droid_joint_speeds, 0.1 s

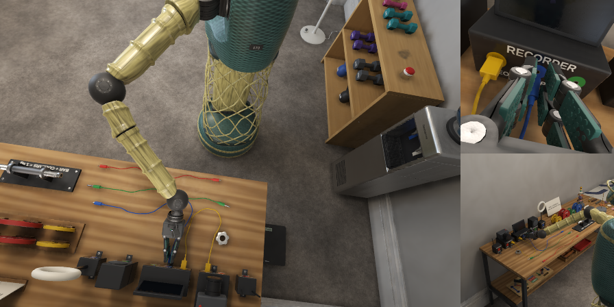R joints 77 46 73 80 4 42 103, 1011 -391 65, 88 -17 -43, -19 -98 0, 13. Torso joints 742. Base. Camera 964 -250 1055, -36 13 -92, 8 99 11

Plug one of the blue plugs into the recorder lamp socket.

[-0.01, -0.02, 0.00, -0.05, -0.01, -0.03, 0.01, 0.94, 0.000, 0.000, 0.000, 0.00]
